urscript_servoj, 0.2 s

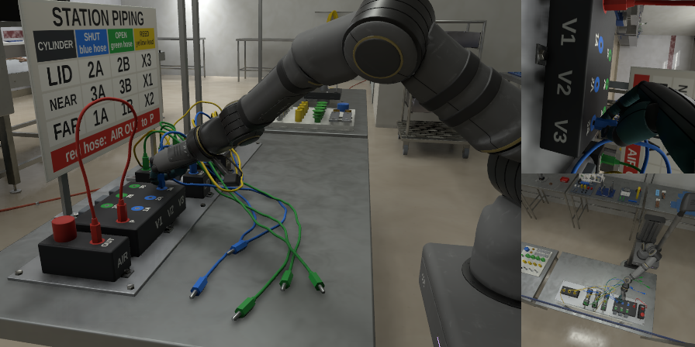R joints -17 47 -47 94 127 28 -158, 646 -175 66, 42 -56 -71, 86 50 11, 0, tips 4 36 102, 12 54 107, 5 38 53. Torso joints 529. Base. Camera 298 604 357, 19 -93 -31, -98 -20 0
servoj([-0.3022, 0.8265, -0.8167, 1.6359, 2.2089, 0.4952, -2.7531])
rq_move(255)
set_thumb([0.004, 0.036, 0.102])
set_index([0.012, 0.054, 0.107])
set_middle([0.005, 0.038, 0.053])
set_torso([0.529])
set_base([0.000, 0.000, 0.0000])

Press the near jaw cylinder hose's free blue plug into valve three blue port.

servoj([-0.2952, 0.8432, -0.8141, 1.6351, 2.2049, 0.4935, -2.7500])
set_thumb([0.017, 0.066, 0.086])
set_index([0.021, 0.015, 0.086])
